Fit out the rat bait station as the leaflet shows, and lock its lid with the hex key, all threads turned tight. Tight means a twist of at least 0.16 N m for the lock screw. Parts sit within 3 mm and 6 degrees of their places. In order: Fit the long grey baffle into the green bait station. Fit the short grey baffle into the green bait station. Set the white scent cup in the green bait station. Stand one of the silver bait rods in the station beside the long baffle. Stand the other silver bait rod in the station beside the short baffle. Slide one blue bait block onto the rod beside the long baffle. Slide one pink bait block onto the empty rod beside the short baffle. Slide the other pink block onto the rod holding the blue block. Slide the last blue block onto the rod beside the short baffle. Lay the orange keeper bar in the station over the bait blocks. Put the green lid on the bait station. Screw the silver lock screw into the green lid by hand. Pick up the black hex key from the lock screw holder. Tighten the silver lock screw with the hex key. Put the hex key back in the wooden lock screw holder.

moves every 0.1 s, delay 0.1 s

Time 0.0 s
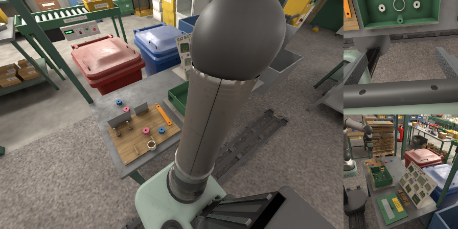C554 R553574372500600500581500558110e522519288

hold
R496502499500502500500
R489505498500504500493
R478510495500507500500
R467515493500512500488
R459519491500515500500
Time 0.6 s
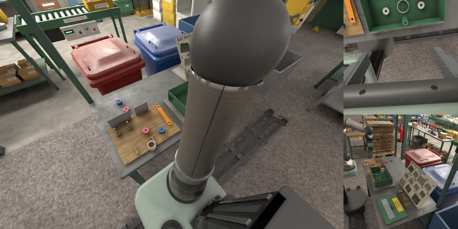C554 R546577371500600500586500551096e521518285

R456521491500515500494
R455521490500516500500
R454521490500516500495
R454521490500516501500
R455521490500517501494
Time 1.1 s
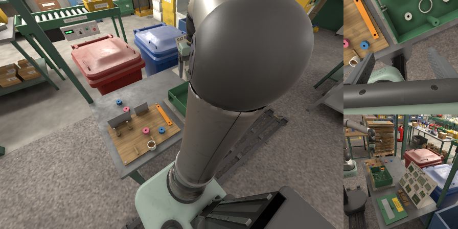C554 R522589365501600500597499523085e520517276

R455521490500517500500
R454521490500516500494
R454521491500516501500
R455521491500516501494
R455521490500516500500
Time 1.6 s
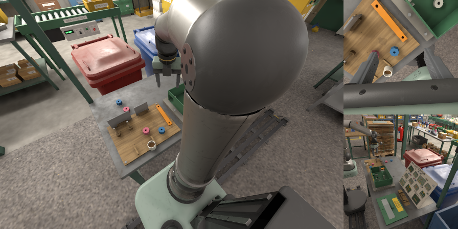C554 R496601360500600500600500492067e518517275

R455521490500517500494
R455521490500517501500
R454521490500516501494
R454521490500516500500
R455521491500517500494
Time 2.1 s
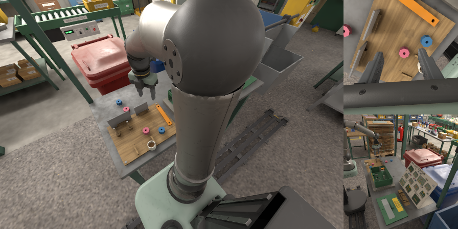C554 R471613354500600500592500461055e513518281

R455521491500517501500
R455521490500516501494
R454521490500516501500
R455521491500516500495
R456520490500516500500
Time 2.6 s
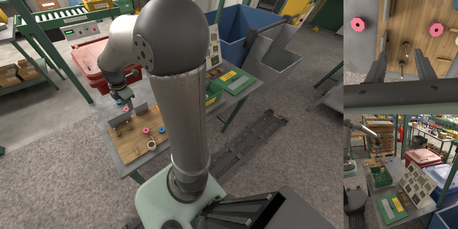C554 R446624349500600500576500435038e503521292

R458519491501515501500
R466516493501513501500
R476511495500509500500
R487506497500505500500
R496502499500502501497
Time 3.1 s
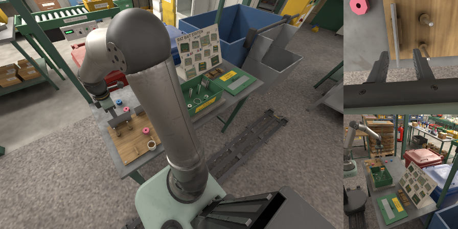C554 R428633345501600500559500419038e490526300

R500500500500500501500
hold
hold
hold
R500505502500500500497
R500510504500500500491
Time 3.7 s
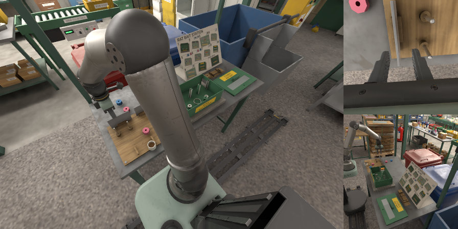C554 R428633345500600500558500419035e490526300

R500515505
R500517505
R500518503
R500517501
R500516500
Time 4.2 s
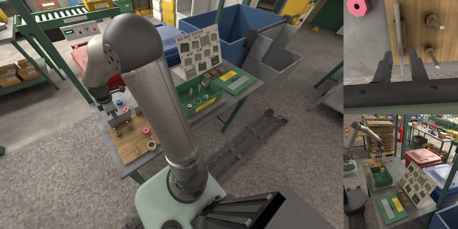C554 R428641347500600500558500419026e486529304

R500514500
R500511500
R500508500
hold
hold
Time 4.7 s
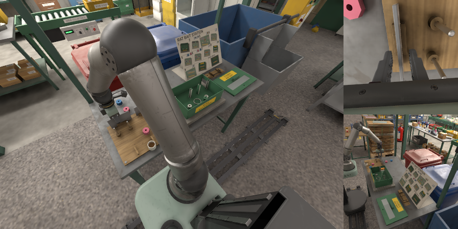C554 R428648347500600500558500419026e484531306

R500500500499500500474
hold
hold
hold
hold
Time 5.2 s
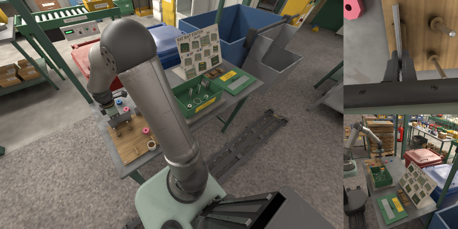C554 R428648347500600499558499419004e483531307

hold
R500498500
R500492500e503491502
R500483500e502482502
R500477500e501477500
R500474500e502477498
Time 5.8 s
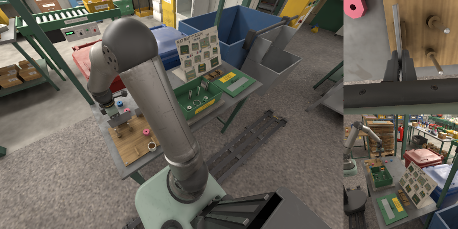C554 R428648347500600499558499419004e484532307

R500475500e503478497
R500480500e501480499
R500481500e500480500
R500482500e500480500
R500487500e498482502
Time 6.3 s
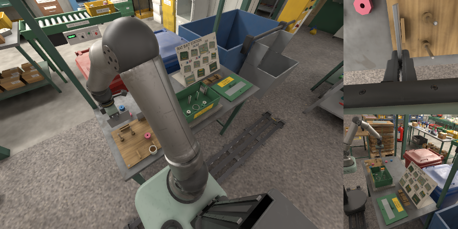C554 R428646347500600499558499419004e485532307

R500495500e498490502
hold
hold
hold
hold
R507498503
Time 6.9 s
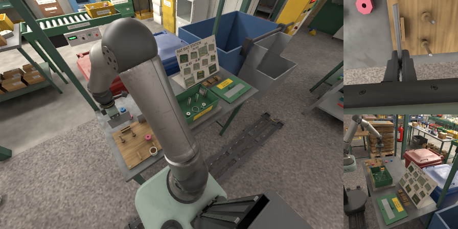C554 R428648347500600499558499419004e484531307

R516495507
R529493512
R539492515
R545492518
R548492520
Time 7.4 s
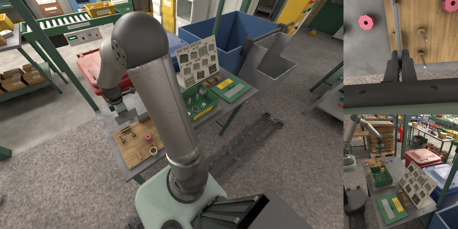C554 R439646352500600499558500419004e491528306

R548493520
R548493520
R549493520
R549493520
R548493520
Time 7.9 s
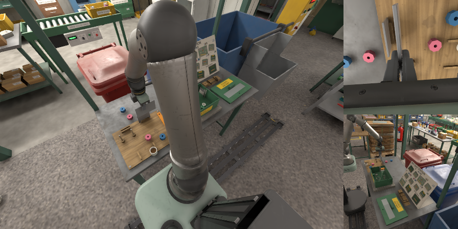C554 R466642363500600499558500419004e502524304

R548493520
R548495520501500499500
R549497520
R549499520
R548500520
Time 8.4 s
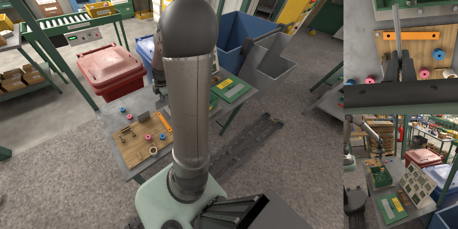C554 R493639374500600500558500419004e510524305

R546500519e516504512
R542500517
R532500513
R520500509
R510499505
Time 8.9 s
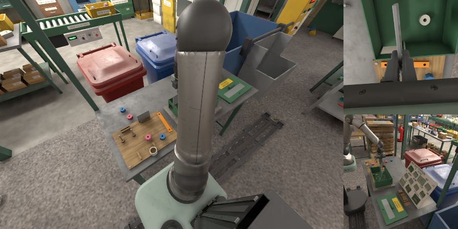C554 R516639383500600500558500419004e517526311

R503500501
hold
hold
R499502500
R498505499
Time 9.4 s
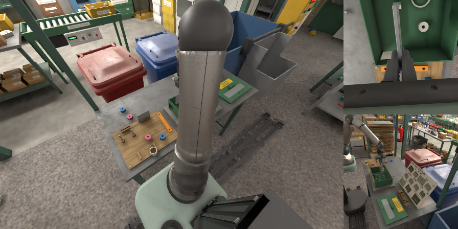C554 R519639385500600500558500419004e518526312

R498507499
R499506499
R498504498
R497503498
R498504499501500500500
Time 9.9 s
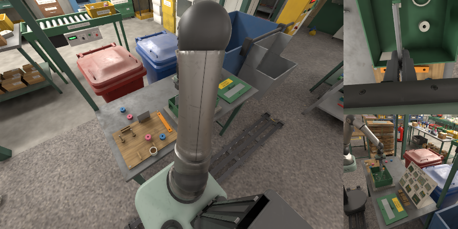C554 R518642384500600500558500419004e518527313

R499507500
R500512500
R500518500
R501525500
R500528500
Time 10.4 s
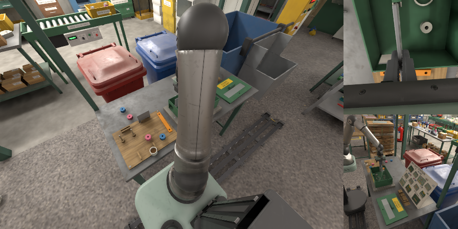C554 R518647384501600501558500419004e517528316

R500527500
R500523500
R500516500
R500510500
hold
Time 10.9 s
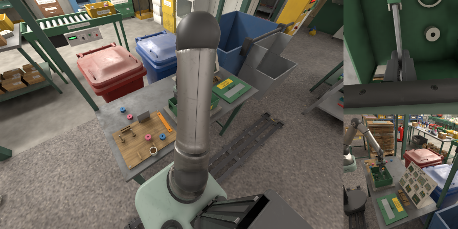C554 R518660384500600501558500419004e517533324

hold
R500500500
hold
R500500500500500500518
hold
hold
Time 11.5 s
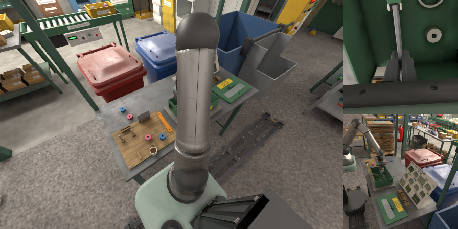C554 R518662384500600501558500419015e517534325

hold
R500499500
R500493500
R499487500
R493480498
R485476496
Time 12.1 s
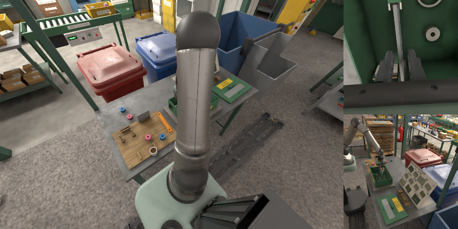C554 R518659384500600501558500419022e517532323

R472481492
R461489489
R453496488
R450500487500500501505
R449503487
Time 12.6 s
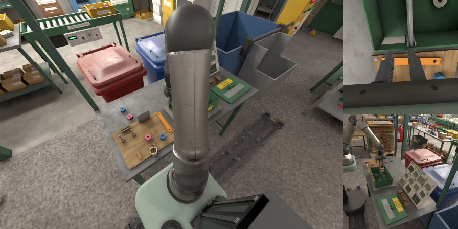C554 R501650379500600501558500419022e510528315

R450503487499500500504
R450504487
R450504487500500500504e483503500
R452504487
R456503488500500501500
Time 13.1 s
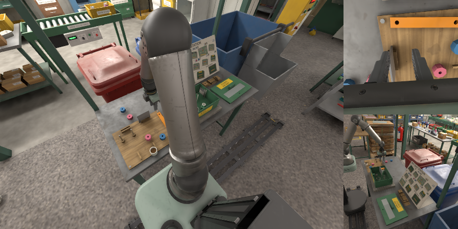C554 R473652372500600500558500419035e500529314

R466503491
R478502494
R490500498
R497500499
hold
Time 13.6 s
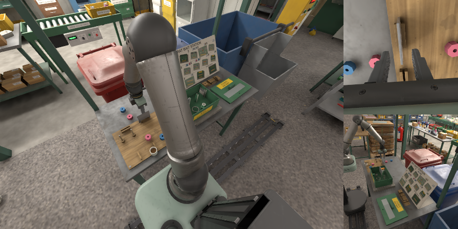C554 R457653368500600500558500419035e493531314

hold
R501504501500500500497
R502510502500500501491
R503515502499500501500
R503518502499500501500
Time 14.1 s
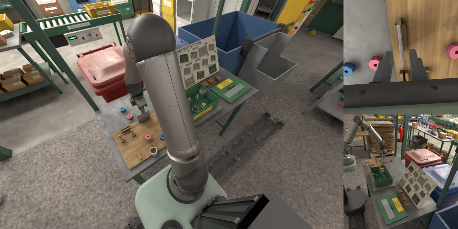C554 R457657368499600500558501419026e493532316

R501517502
R501516500
R500515500
R500515500
R500511500
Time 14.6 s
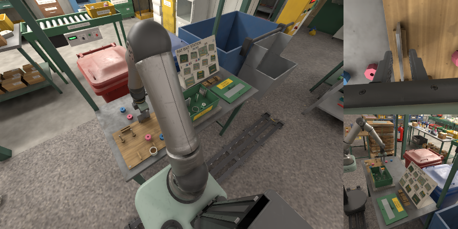C554 R458666368498600499558500419026e490536321

R500507500
R500503500
hold
R500500500
R499500500500500500474
